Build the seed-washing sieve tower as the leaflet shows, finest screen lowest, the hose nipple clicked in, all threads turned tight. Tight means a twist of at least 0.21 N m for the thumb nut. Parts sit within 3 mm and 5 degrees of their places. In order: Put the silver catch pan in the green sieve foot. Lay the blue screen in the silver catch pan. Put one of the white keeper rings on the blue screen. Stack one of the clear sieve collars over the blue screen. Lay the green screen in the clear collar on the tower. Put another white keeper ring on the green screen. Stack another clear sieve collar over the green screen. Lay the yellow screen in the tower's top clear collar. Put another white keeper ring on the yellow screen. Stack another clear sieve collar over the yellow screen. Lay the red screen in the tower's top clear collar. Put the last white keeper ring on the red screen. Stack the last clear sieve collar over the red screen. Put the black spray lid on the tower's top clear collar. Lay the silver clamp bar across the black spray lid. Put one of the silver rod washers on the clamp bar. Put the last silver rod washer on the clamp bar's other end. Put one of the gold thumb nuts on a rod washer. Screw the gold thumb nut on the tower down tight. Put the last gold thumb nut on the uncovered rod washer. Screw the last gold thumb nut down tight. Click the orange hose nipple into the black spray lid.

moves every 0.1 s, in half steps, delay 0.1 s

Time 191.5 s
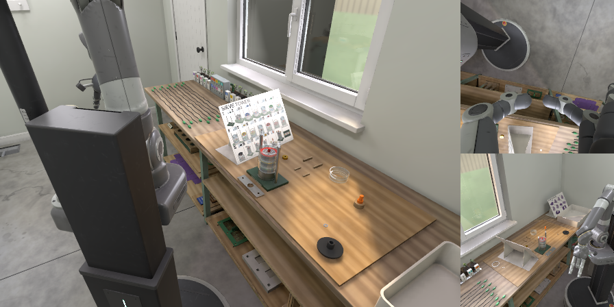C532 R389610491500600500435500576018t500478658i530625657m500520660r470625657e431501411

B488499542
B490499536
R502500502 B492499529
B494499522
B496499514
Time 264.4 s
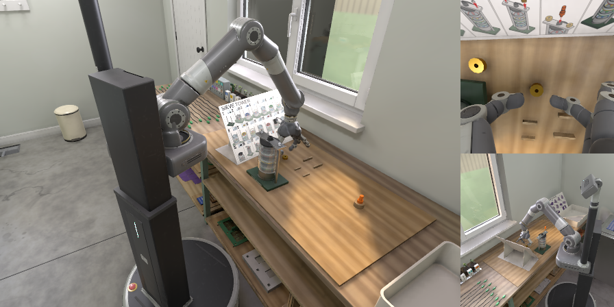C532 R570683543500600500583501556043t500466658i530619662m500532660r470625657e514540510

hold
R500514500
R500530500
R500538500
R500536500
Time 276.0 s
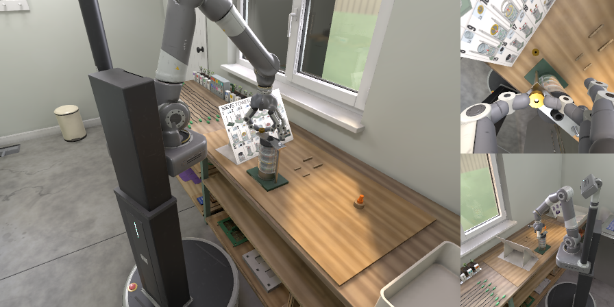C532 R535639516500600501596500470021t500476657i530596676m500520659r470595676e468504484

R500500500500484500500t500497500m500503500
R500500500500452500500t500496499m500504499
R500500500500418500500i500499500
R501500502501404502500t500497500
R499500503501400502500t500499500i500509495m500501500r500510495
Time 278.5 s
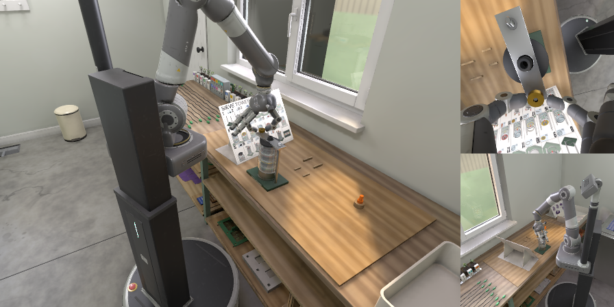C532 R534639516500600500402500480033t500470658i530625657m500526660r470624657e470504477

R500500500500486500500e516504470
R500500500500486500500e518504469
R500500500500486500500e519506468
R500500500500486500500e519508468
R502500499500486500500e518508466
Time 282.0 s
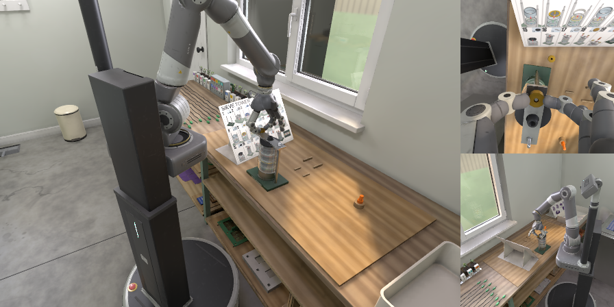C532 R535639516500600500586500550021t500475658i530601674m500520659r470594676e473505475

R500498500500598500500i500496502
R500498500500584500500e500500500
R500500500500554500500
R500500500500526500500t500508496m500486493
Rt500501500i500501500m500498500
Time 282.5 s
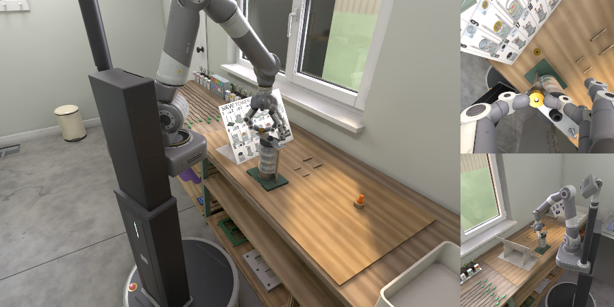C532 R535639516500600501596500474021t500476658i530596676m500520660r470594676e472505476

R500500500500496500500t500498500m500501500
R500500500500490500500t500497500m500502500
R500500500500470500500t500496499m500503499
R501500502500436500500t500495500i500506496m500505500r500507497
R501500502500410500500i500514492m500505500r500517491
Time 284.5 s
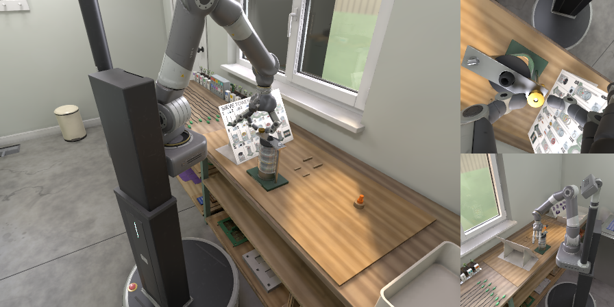C532 R534639516500600500414500552034t500470658i530624657m500527660r470624657e477507465

R501500497500392500500
R500500500500390500500t500502500m500498500
R500500500500420500500t500510500m500495500e523516463
R502500499500466500500t500510500m500495500
Rt500499500m500495500e508506487
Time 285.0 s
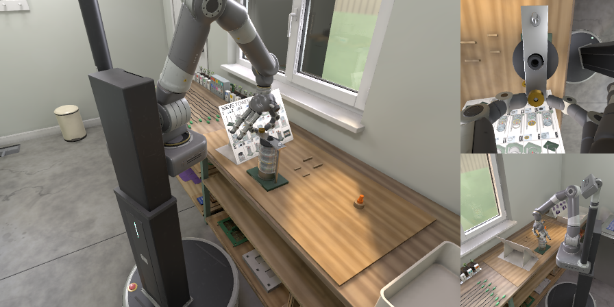C532 R534639516500600500413500451030t500472658i530624657m500526660r470624657e483510456

Rm500495500
R496500498500502500500t500502498i500499501m500493497r500499502
Rt500510495i500495505m500486492r500496504
R501500502500502500500t500516492i500493506m500480487r500493506
R499500503500534500500t500515492i500492506m500480488r500493506
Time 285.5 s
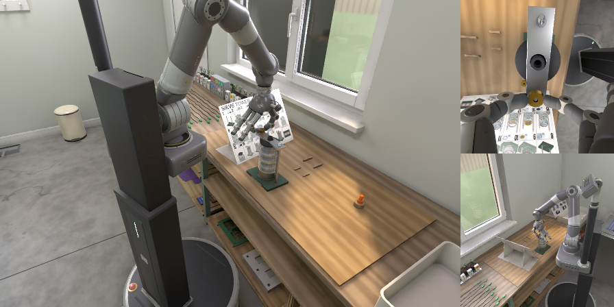C532 R534639516500600500415500448023t500473658i530623658m500520660r470624658e484510454

R498500501500580500500t500514494i500492506m500481490r500492506
R499500503500606500500t500512495i500492506m500483492r500492506
R499500503500610500500t500514494i500492505m500481490r500492506
R499500503500608500500t500515493i500492505m500478488r500492505
R499500503500608500500i500492505r500492505
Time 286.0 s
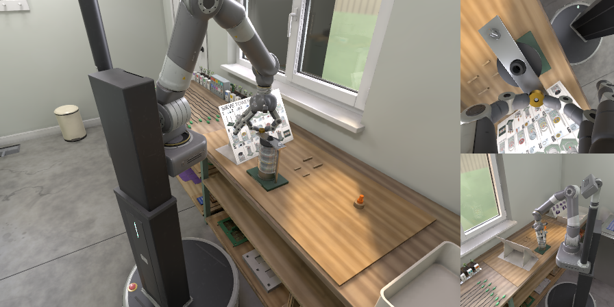C532 R534639516500600500401500517021t500475657i530611668m500520659r470612667e479508462

R499500503500608500500t500516492i500492505m500477487r500492505
R499500503500604500500i500492505r500492505
R501500502500602500500
R501500502500602500500i500496502
R501500502500604500500e498500508
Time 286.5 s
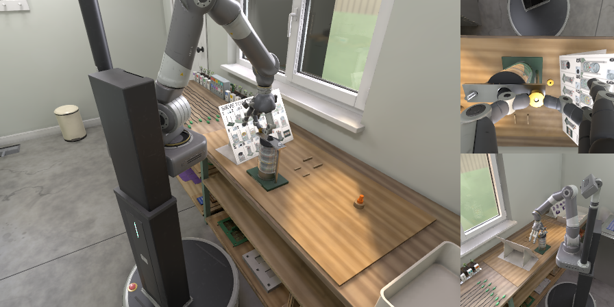C532 R534639516500600500462500592021t500475657i530600674m500520659r470601674e475506469

R501500502500604500500
R501500502500602500500i500498501
R501500502500602500500
R501500502500602500500
R501500502500602500500
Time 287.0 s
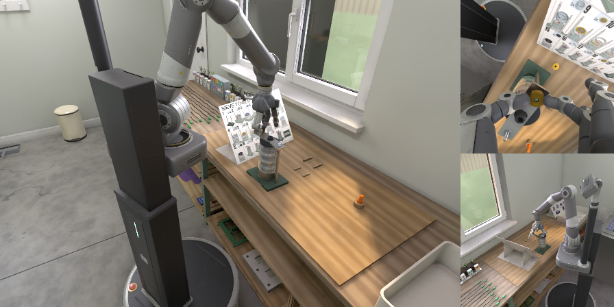C532 R535639516500600499556501583021t500476658i530597676m500520660r470599675e474505473

R502500499502602499500
R502500499502602499500
R500500500500600500500
R500500500500590500500
R500500500500560500500
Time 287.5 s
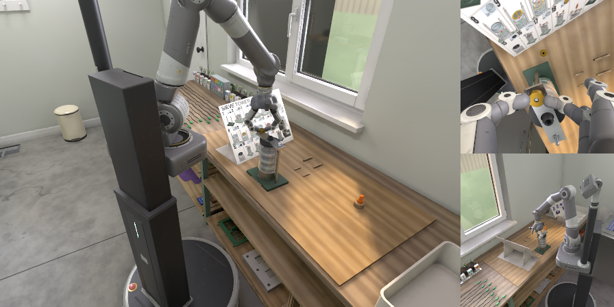C532 R535639516500600500600500500021t500476658i530596676m500520660r470599675e472505476

R500500500500530500500t500510495m500484492
Rt500502499m500496499
R500500500500498500500t500499500m500501500
R500500500500492500500t500497500m500502500
R501500502500476500500t500496500m500503500
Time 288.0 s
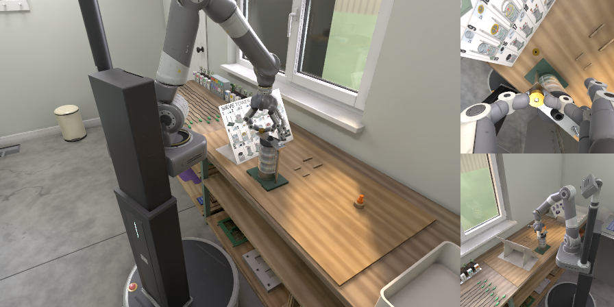C532 R535639516500600501596500471023t500475658i530596676m500521660r470599675e472505476

R501500502500442500500t500495500i500504498m500505500r500503498e508502490
R500500500500412500500i500516491m500505500r500514492
R500500500500400500500t500498500i500517490r500519487
R499500503500398500500i500516490m500501500r500518487
R498500501500398500500t500501500i500513491
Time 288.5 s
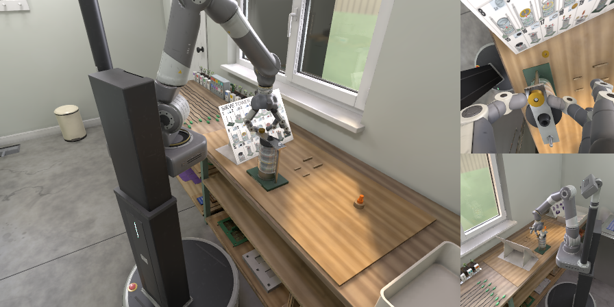C532 R535639516500600500595500530034t500470658i530608670m500527660r470612668e473505474

R500500500500400500500i500511491r500509493
R498500501500400500500r500508493e510502486
R498500501500400500500i500505496r500509492
R499500498500400500500i500505496r500505496
R497500499500400500500r500505496
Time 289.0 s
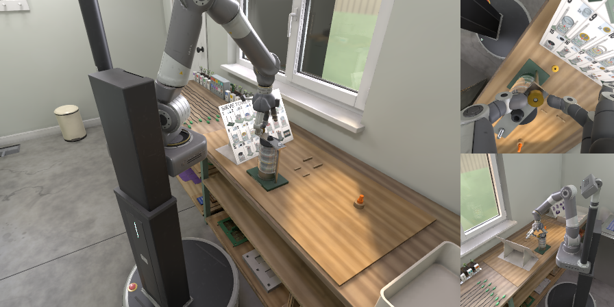C532 R535639517500600500538500592033t500471658i530620661m500527660r470619662e475505472

R497500499500400500500r500504496
R499500498500398500500i500502498r500502498e510504479
R499500498500396500500r500502498
R499500498500394500500
R498500501500394500500
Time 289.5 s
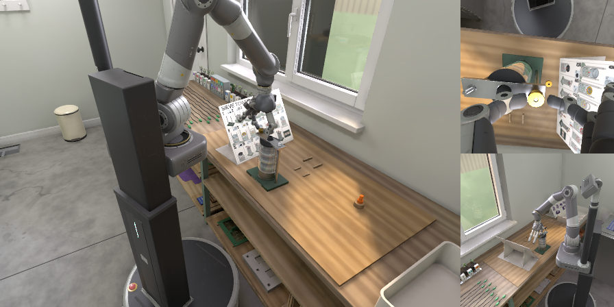C532 R534639516500600500437500578033t500471658i530623659m500527660r470622659e477506467

R500500500500394500500
R501500497500394500500r500503497e518510466
R501500497500394500500
R501500497500396500500t500503500i500502498m500496500r500502498
R500500500500430500500t500510500m500495500e518512469
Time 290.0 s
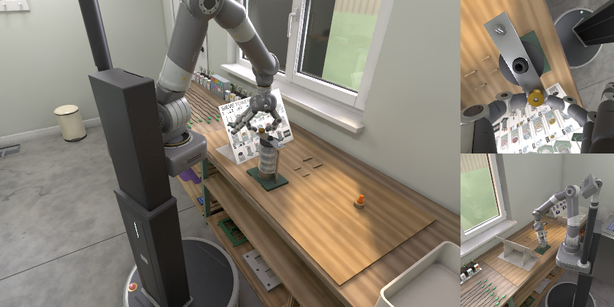C532 R534639516500600500401500487033t500471658i530623659m500527660r470622659e481508459

R500500500500474500500m500495500
Rt500499500m500495500e508504490
Rm500498500
Rt500502497i500501499m500491496r500502499
Rt500510494i500498502m500484491r500498501
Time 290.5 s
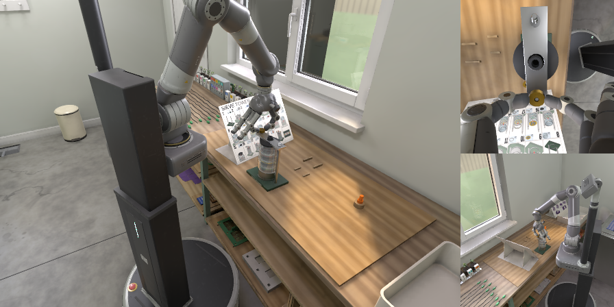C532 R534639516500600500410500456025t500474658i530622659m500522661r470622660e484510454

R501500502500506500500t500516492i500494505m500478487r500494505
R499500503500542500500i500492507r500492506
R499500503500586500500t500516493i500491507m500478488r500492506
R499500503500608500500i500493505r500492506
R499500503500610500500i500495504r500492505
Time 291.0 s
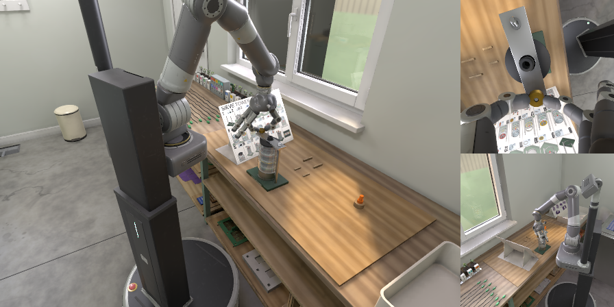C532 R534639516500600500401500488021t500475657i530614666m500520659r470614665e482509458

R499500503500608500500r500492505
R499500503500606500500m500477487r500492505
R499500503500606500500r500492504
R499500503500606500500
R499500503500606500500
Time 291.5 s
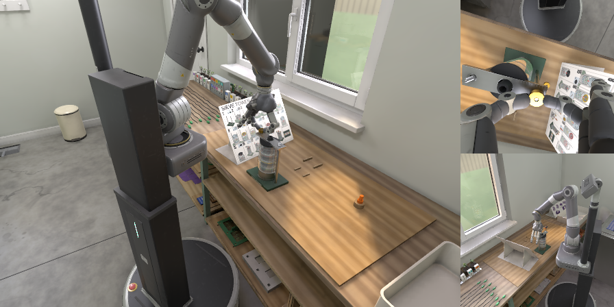C532 R534639516500600500439500579021t500476657i530607671m500520660r470603672e477506467

R501500502500604500500i500501499r500495502
R501500502501602502500e498500508
R501500502500602500500
R501500502500600500500
R501500502500600500500
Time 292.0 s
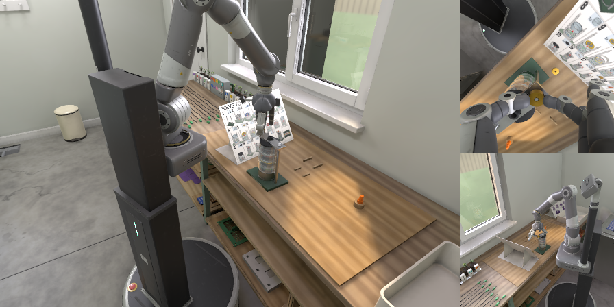C532 R535639516500600500533500594020t500476658i530603673m500520660r470596675e475505472

R501500502500600500500
R500500500500600500500
R500500500500600500500
R500500500500600500500
R500500500500598500500e497500502
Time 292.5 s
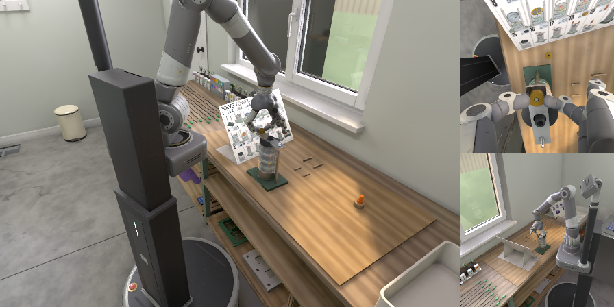C532 R535639516499600500596501527020t500476658i530603674m500520660r470596676e473505475

R500500500500574500500
R500500500499542498500t500512494m500481489r500499501
R501500502499518498500t500505498i500502499m500491496r500499500
R501500502500504500500t500499500i500501500m500500501r500501500
R501500502500494500500t500498500m500502500r500501500
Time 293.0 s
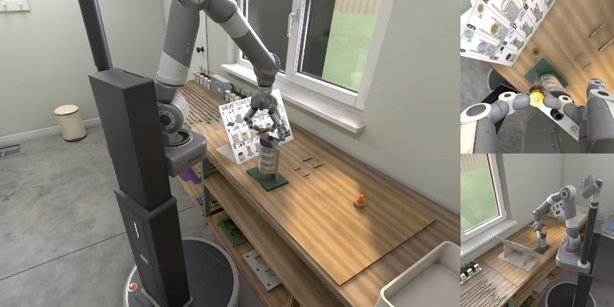C532 R535639516500600500595500470021t500476658i530603674m500520660r470595676e472505476

R500502500500484500500t500497500m500503500
R500502500500456500500t500496499i500499500m500504499
R500502500500422500500t500495500i500509494m500506499r500511494
R501500502500404500500t500495500i500514490m500505500r500519488
R498500501500402500500t500498500i500515490m500503500r500520487
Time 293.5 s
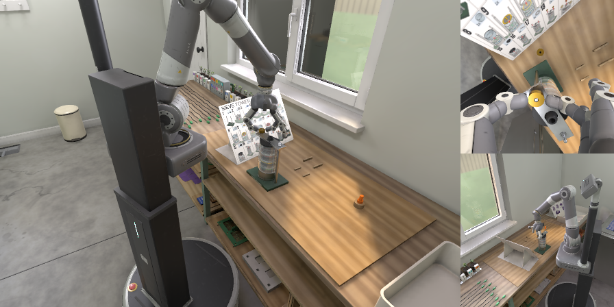C532 R535639516500600500600500503030t500471657i530603673m500525660r470598675e473505475

R498500501500400500500t500500501i500513490r500516489e508502487
R498500501500398500500i500510492r500511492
R500500500500398500500r500508494
R498500501500398500500t500501500
R498500501500398500500
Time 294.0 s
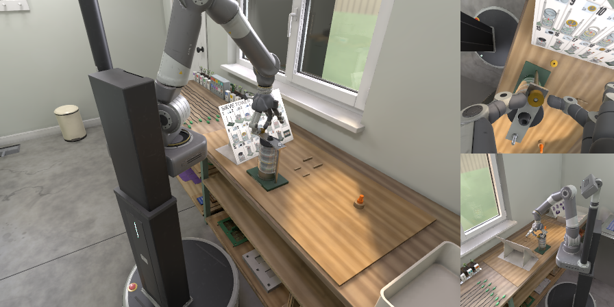C532 R535639517500600500554500584034t500470658i530623659m500527660r470622659e474505472

R497500499500396500500i500501499r500501499e511504483
R497500499498396501500
R499500498500398500500
R500500500500398500500
R499500498500396500500
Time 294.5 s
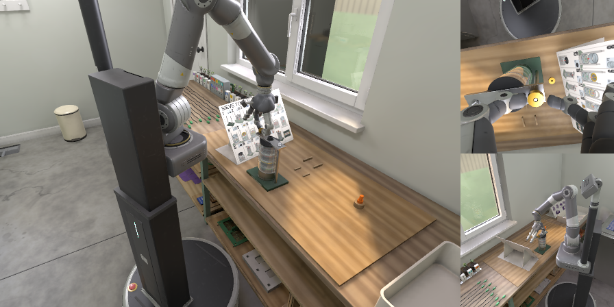C532 R534639517500600500459500591034t500470658i530623658m500527660r470623658e476506468

R499498498500396500500r500502498e514506474
R499500498500398500500t500501500m500499500
R500500500500424500500t500509500m500491500
R500500500500466500500t500502499i500501499m500497499r500501499
R500500500500492500500t500507497i500498501m500489496r500499501
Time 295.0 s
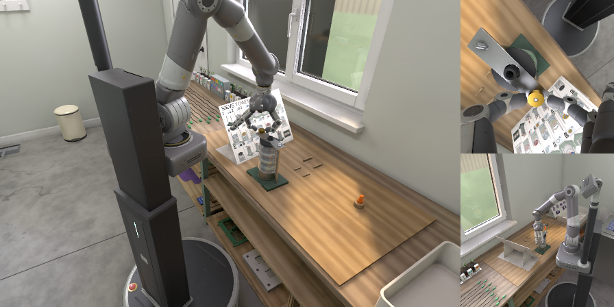C532 R534639516500600500404500528033t500471658i530623658m500527660r470623659e479507462

Rt500510494i500495504m500484491r500495504
Rt500514493i500492506m500480489r500492506
Ri500493505r500491507
Rt500514494i500495504m500482491r500492506
R498500501500528500500t500510496i500495503m500487494r500492505
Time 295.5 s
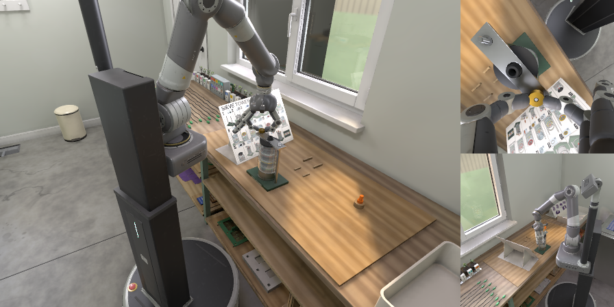C532 R534639516500600500402500520022t500475657i530611668m500520658r470615665e480508462

R499500503500570500500t500508497i500498501m500489496r500492505
R499500503500596500500t500510496i500500499m500486494r500492505
R499500503500602500500t500511495m500484493r500492505
R499500503500604500500t500513494i500506496m500482491r500493504
R499500503500604500500t500514493m500480489r500496502
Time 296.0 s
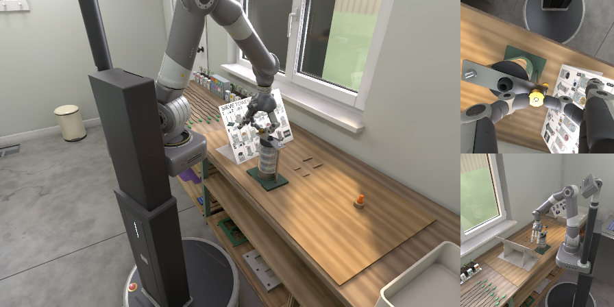C532 R534639516500600500433500574021t500475658i530601674m500520659r470604672e477506467

R501500502500604500500t500515492m500479488
R501500502500604500500r500498500e497500509
R501500502500602500500r500498501
R500500500500602500500
R500500500500604500500r500496501
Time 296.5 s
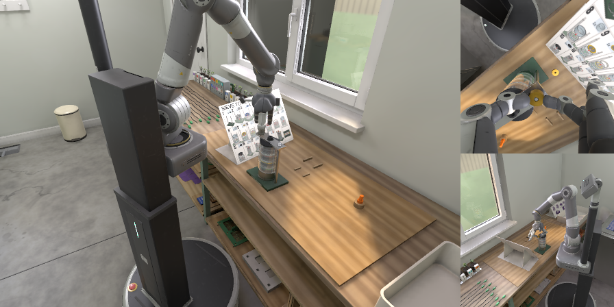C532 R535639516500600500526500597021t500475658i530602674m500520659r470598675e475506471

R500500500500604500500r500498501
R500500500500602500500
R500500500500602500500r500499500
R500500500500602500500
R500500500500600500500
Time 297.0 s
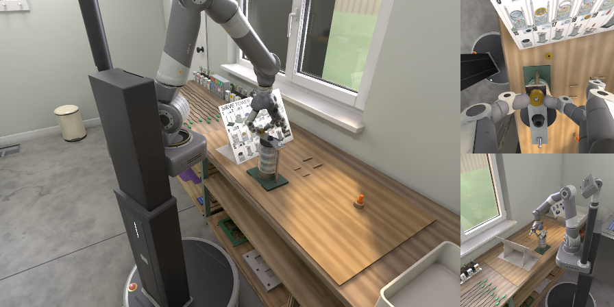C532 R535639516500600500595500532021t500475658i530602674m500520659r470596676e473505475

R500500500500582500500
R500500500500550500500
R500500500500522500500t500508496i500503498m500489494
Rt500499500i500501500m500499500
R501500502500496500500t500498500m500501500
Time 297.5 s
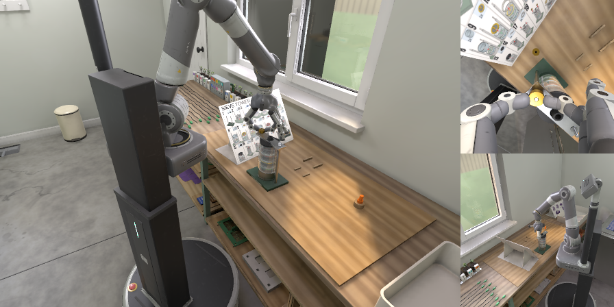C532 R535639516500600501596500471021t500475658i530602674m500520659r470594676e472505476

R501500502500490500500t500497500m500503500
R500502500500468500500t500496500m500504500e506502491
R498502501500430500500t500496500i500506496m500505500r500509496
R500500500500406500500i500513491m500505500r500516491
R499498503500400500500t500499500r500522488
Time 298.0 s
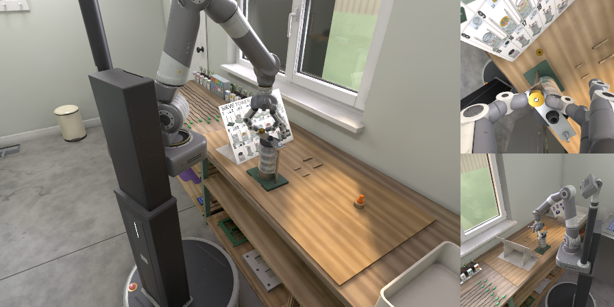C532 R535639516500600501600500498029t500472658i530604673m500524659r470595676e473505475

R499500503500400500500i500512491r500519487
R498500501500398500500i500511491m500500501r500515489
R500500500500398500500i500509492e508502487
R498500501500400500500r500505496
R500500500500400500500i500503497r500505496
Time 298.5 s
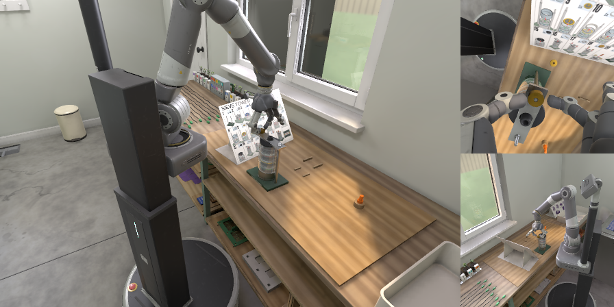C532 R535639517500600500558500581033t500470658i530621660m500527660r470618663e474505473

R497500499500400500500r500505496
R497500499500400500500r500504496e508502483
R499500498500400500500
R499500498500400500500
R497500499500400500500
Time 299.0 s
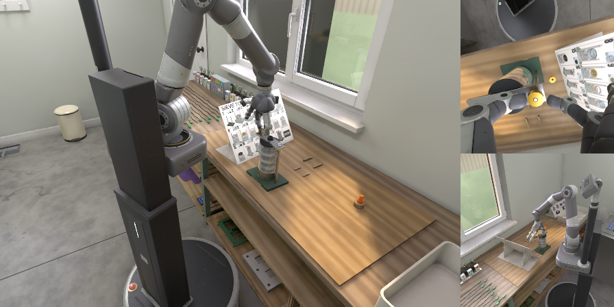C532 R534639517500600500467500594033t500470658i530624657m500527660r470623658e476506469

R499500498500400500500e512506478
R499500498500400500500
R502500499500422500500t500508500m500495500
R500500500500462500500t500510500
Rt500504500m500495500
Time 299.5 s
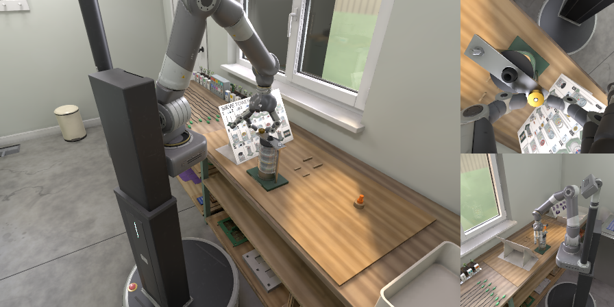C532 R534639516500600500405500532031t500471658i530624657m500526660r470624657e479507464

R498500501t500498500m500495500
Rt500498499m500499499
Rt500504497i500497503m500491496r500497503
Rt500512494i500495505m500484491r500493506
R500500500500524500500t500516492i500493506m500478487r500493506
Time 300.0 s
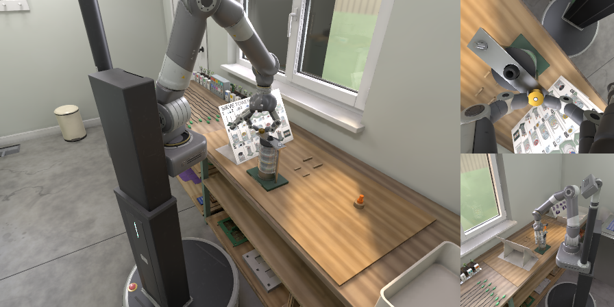C532 R534639516500600500404500528024t500473658i530624657m500520659r470624657e479507463

R501500502500570500500t500514494i500492506m500480489r500492506
R501500502500600500500t500515493i500492506m500478488r500492506
R501500502500606500500t500516492i500492506m500477487r500492506
R501500502500604500500t500516492i500492505r500492505e494496516
R501500502500604500500i500492505r500492505
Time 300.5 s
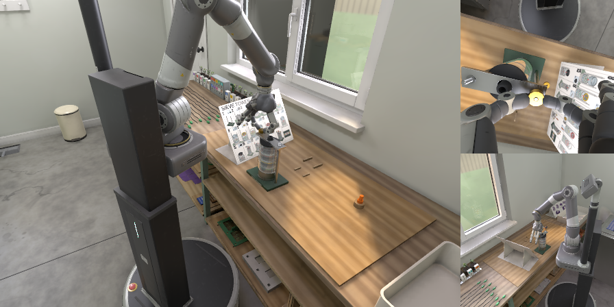C532 R534639516500600500441500581021t500475658i530613666m500519659r470613666e476506468

R501500502500604500500i500492505r500492505
R501500502500604500500i500492505r500492505
R500500500500604500500i500492505r500492505
R500500500500602500500
R500500500500600500500
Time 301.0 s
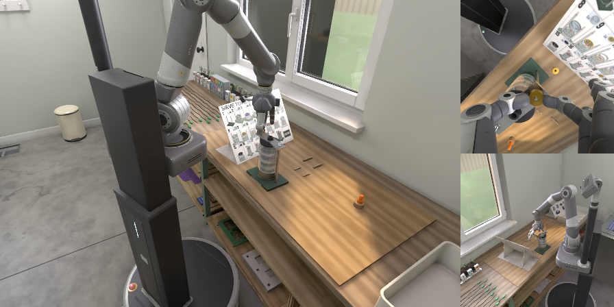C532 R535639517500600500526500596021t500475658i530602673m500519660r470602673e474505472

R500500500500600500500
R500500500500600500500i500500499r500500499e498500504
R500500500500600500500
R500500500500600500500
R500500500499596498500i500497501r500497501
